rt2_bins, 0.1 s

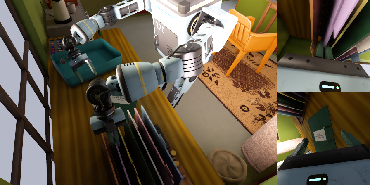R 586 -9 153, -20 64 -74, 65 -48 -59, 110. L 600 486 238, -3 45 -89, -100 6 6, 5. Base. Camera 664 774 813, -32 -61 -73, -90 44 2

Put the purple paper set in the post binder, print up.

0 128 128 128 128 128 128 0 128 128 132 128 128 128 255 128 128 128
